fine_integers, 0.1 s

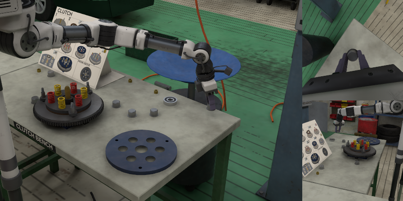R 897 -168 57, 22 -11 -97, -44 -90 0, 30. Base. Camera -92 -1151 820, 51 71 -48, 82 -57 1
89694,-16756,5718,29835,-7003,3695,3007,0,0,0

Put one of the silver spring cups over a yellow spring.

85277,-13215,6819,28998,-9246,3480,2063,-25,-4,0
